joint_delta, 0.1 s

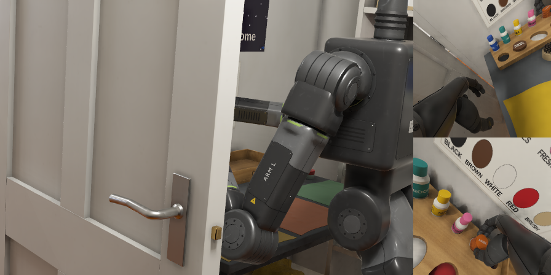R joints 57 19 -53 58 33 -58 30, 666 -173 52, 2 -1 -100, 100 4 2, 26, tips 15 26 124, 24 66 125, 6 68 125, -11 43 56, -22 42 51. L joints 12 18 -10 127 9 -98 22, 418 221 101, 0 0 -100, -100 -7 0, 57, tips 15 -11 124, 24 -83 125, 6 -83 126, -10 -40 66, -21 -39 60. Torso joints 350. Base. Camera -520 1343 537, 57 -80 -20, -80 -59 8

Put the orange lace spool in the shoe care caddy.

R497499500495499507499485t501517496i499493498m500491497r500500500l501500500 Lt500500500i500500500m500500500r500500500l500500500
